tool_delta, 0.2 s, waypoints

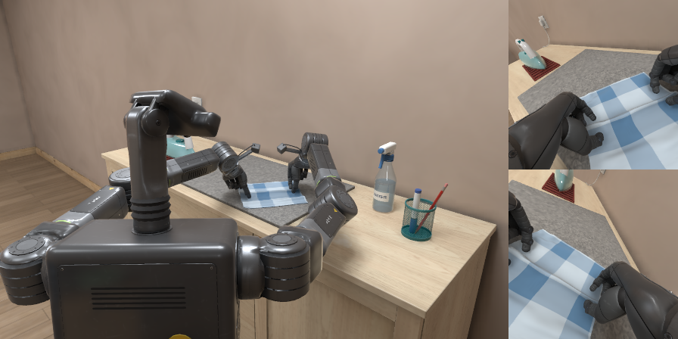R 128 539 1243, -12 99 -4, -19 1 98, 9, tips 16 31 123, 16 66 125, 6 44 68, -10 41 61, -21 40 55. L -34 539 1210, 36 93 6, 19 0 -98, 13, tips 16 -28 124, 15 -69 125, 6 -43 73, -10 -41 65, -21 -39 58. Camera 566, -1 35 94, 100 2 0

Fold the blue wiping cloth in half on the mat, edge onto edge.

R500500502500500500491t500508498i501492498m501500498r499501498l500500498 L499500502500500500487t500490498i501510498m500500497r500500497l501500497
